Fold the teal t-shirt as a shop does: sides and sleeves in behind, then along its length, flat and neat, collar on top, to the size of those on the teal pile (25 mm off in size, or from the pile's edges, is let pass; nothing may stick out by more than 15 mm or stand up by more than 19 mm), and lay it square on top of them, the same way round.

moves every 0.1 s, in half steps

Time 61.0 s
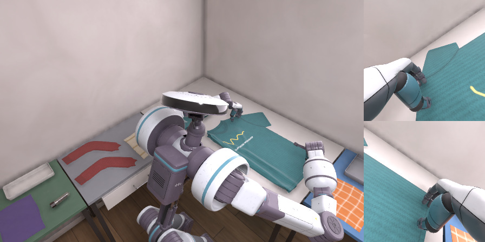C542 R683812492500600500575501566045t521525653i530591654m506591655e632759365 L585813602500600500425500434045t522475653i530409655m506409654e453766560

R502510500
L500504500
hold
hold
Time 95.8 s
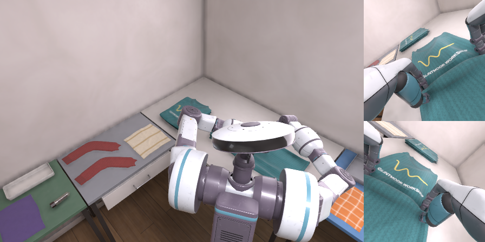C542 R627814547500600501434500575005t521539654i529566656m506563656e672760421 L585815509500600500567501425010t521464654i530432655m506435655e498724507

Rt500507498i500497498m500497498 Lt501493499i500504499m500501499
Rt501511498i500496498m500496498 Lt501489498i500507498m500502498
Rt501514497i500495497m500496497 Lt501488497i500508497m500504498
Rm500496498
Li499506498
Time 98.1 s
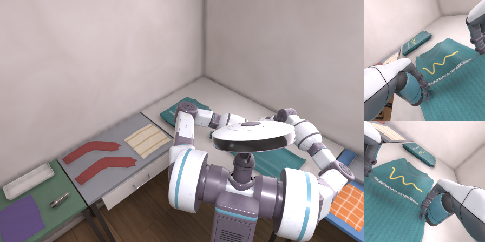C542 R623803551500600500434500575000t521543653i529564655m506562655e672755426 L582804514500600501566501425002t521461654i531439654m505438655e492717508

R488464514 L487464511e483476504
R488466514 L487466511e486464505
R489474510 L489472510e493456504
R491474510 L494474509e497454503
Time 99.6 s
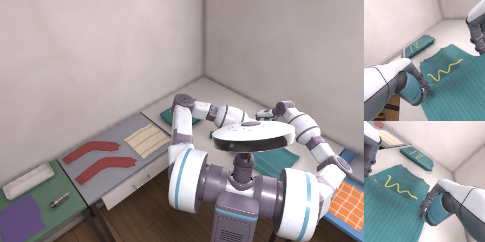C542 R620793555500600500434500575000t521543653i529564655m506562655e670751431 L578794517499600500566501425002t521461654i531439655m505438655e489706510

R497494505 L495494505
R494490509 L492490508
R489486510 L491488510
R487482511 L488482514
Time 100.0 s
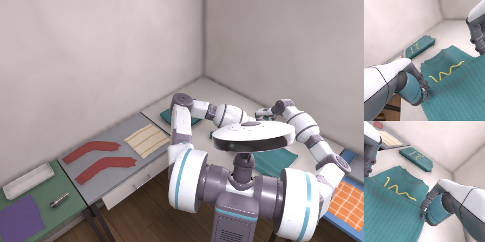C542 R618790557500600500434500575000t521543653i529564655m506562655e669750433 L577791519499600500567501425002t521461654i531439655m505438655e487704510

R486478515 L486478515
R483476518 L483474518
R480474522 L481474520e473478500
R480472522 L481472520e478476499
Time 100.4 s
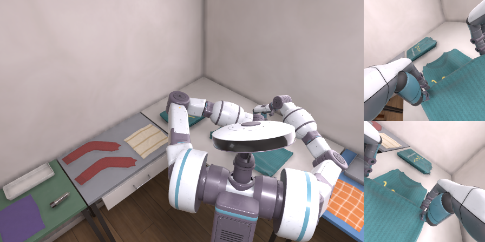C542 R615785561500600500434500575000t521543653i529564655m506562655e666748437 L573786523500600500567501425002t521461654i531439655m505438655e483701510

R480470522 L481470520e476478498
R482470522 L481470520e476478498
R481472520 L480472522e482462498
R480470522 L482470522e486448497
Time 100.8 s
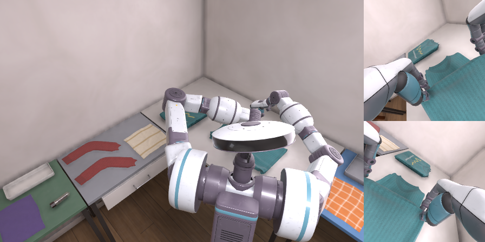C542 R610779565500600500433500575000t521543653i529564655m506562655e663744442 L569780528499600501566501425002t521461654i531439655m505438655e478695509

R482468522 L482468522e483454496
R481472520 L481472520e476472496
R478472521 L479472519e474480496
R480470522 L481470520e474482496
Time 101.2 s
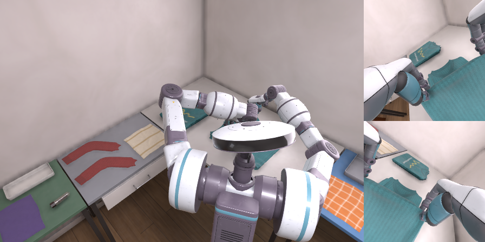C542 R607773570500600500433500575000t521543653i529564655m506562655e659740447 L565774532499600500566501425002t521461654i531439655m505438655e474688508

R480470522 L480468522e479480495
R483470520 L480470522
R483470520 L481470520
R480472522 L481472520
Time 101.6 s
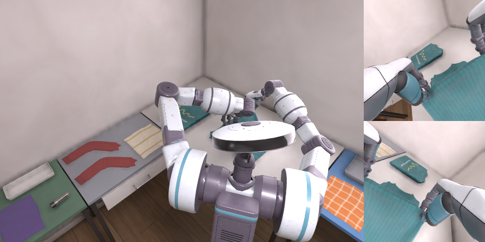C542 R603767574500600500433500575000t521543653i529564655m506562655e655736452 L561768536499600500566501425002t521461654i531439655m505438655e469684507

R480470522 L480470522
R480470522 L480470522500500498500
R480470522 L481472520
R480470522 L480470522
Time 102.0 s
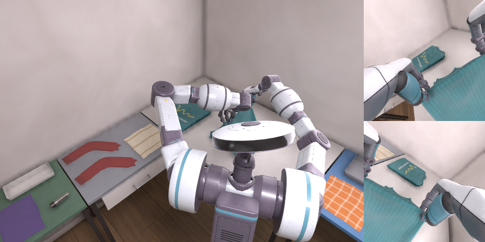C542 R599761579500600500433500575000t521543653i529564655m506562655e650731457 L557762541500600500566500425002t521461654i531439655m505438655e464682506

R479470519 L480470522e481482493
R483470520500500498500e481470520 L481470520e483478492
R483468520 L481470520
R480466522 L483466520
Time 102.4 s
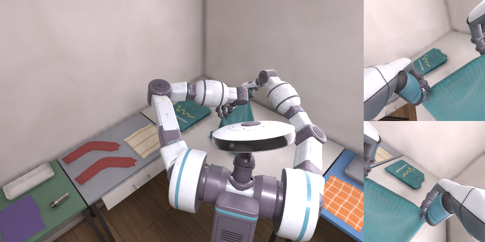C542 R595754583500600500433500575000t521543653i529564655m506562655e645725461 L553755546500600501567500425002t521461654i531439655m505438655e460678504

R481472520 L481470520
R481470520 L481470520
R483468520 L481470520
R481468518 L483468518
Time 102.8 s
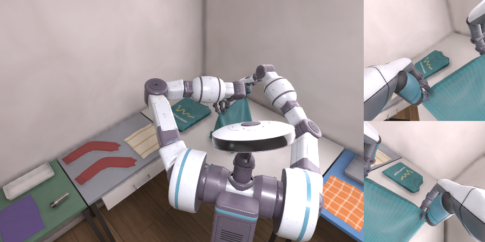C542 R590748588500600500433500574000t521543653i529564655m506562655e639720465 L549749550500600500566500425002t521461654i531439655m505438655e457676503

R483468518 L483468518
R483466520 L483466518e488478491
R483468520 L483468518e488478491
R483464520 L483466520
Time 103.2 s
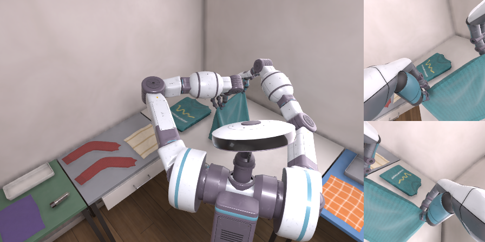C542 R587740592500600500433500574000t521543653i529564655m506562655e632713469 L545742554500600501566500425002t521461654i531439655m505438655e454672501

R481472518 L481472518
R483466518 L483464520
R485460517 L484462517
R486464513 L486464513
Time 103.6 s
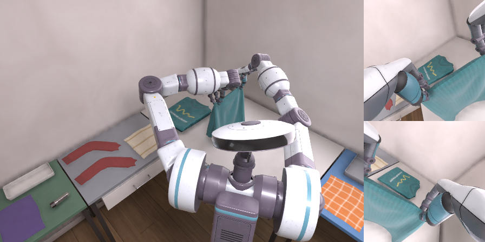C542 R583734595500600499433500574000t521543653i529564655m506562655e625706472 L542735558500600500566500425002t521461654i531439655m505438655e451670500

R489462512 L489464510
R491462510 L492462508
R494462509e484482504 L494462507e498480493
R494460507e486470507 L494460507e500478494
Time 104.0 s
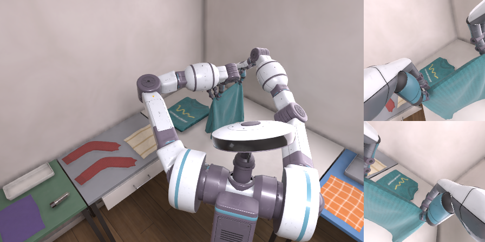C542 R581727597500600500433500574000t521543653i529564655m506562655e620700474 L540727560500600501566500425002t521461654i531439655m505438655e450667498

R497462505e483462504 L495460505e500484494
R497452505 L497456505e498480493
R496468501 L496468501
R498478501 L498476501
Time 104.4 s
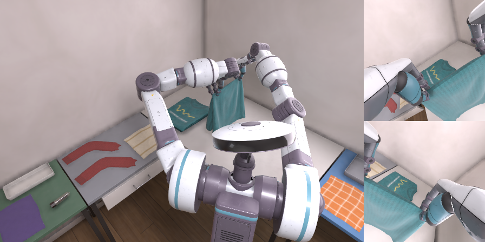C542 R581719598500600500433500574000t521543653i529564655m506562655e616693475 L539720560500600501567501425002t521461654i531439655m505438655e450664497

R500476502e498474500 L500476502
R501482502e500476498 L500484500e501484496
R502486500e502482499 L500488500e503478495
hold
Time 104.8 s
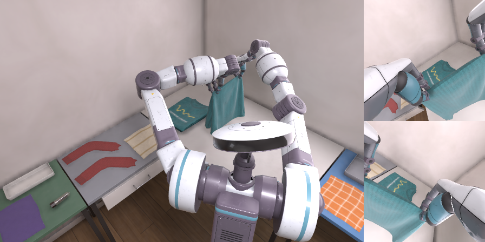C542 R581716599500600500433500574000t521543653i529564655m506562655e616688475 L539717561500600501567501425002t521461654i531439655m505438655e450661496

hold
L500500500
hold
hold
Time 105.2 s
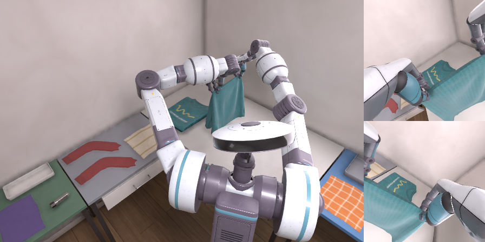C542 R581716599500600500433500574000t521543653i529564655m506562655e616688474 L539716561500600501567501425002t521461654i531439655m505438655e450660496

hold
hold
hold
hold
hold
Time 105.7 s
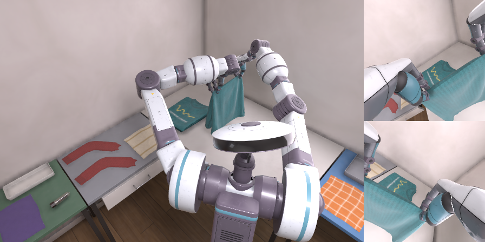C542 R581715598500600500433500574000t521543653i529564655m506562655e616688474 L539716561500600501567501425002t521461654i531439655m505438655e450660496

hold
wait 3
B500501500
B501503499
B501506498
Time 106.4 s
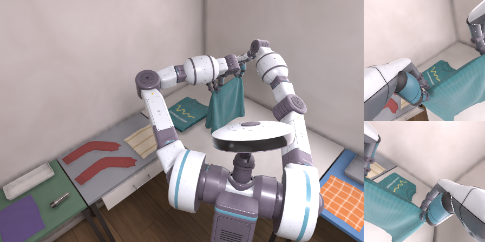C542 R581715599500600500433500575000t521543653i529564655m506562655e615688475 L539716561500600501566501425002t521461654i531439655m505438655e450660497

B502510498
L498500501498500500500 B503513497
B504516496
B504520495
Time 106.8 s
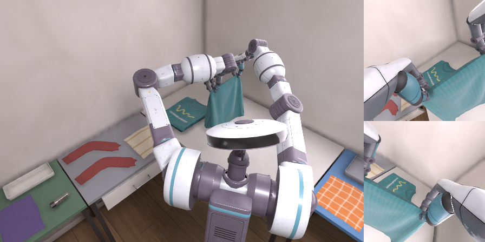C542 R578715601500600500434500575000t521543653i529564655m506562655e612688477 L536716564500600500566500425002t521461654i531439655m505438655e447660500

B505523494
B506526493
B507528492
B507530492
